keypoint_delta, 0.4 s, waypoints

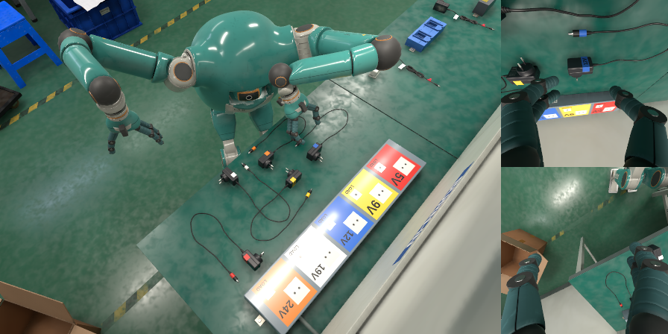R -379 840 576, 0 100 0, 96 0 28, 126, tips 0 -75 146, 12 74 147, -12 74 147. L 170 923 678, 44 87 -22, 69 -16 71, 75, tips 0 47 145, 12 -45 147, -12 -45 147. Base. Camera 1841, -3 86 50, 100 3 0

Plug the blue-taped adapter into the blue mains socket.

Ri500500500m500500500 L499521497496500497502498503t500500500i500500499m500500499
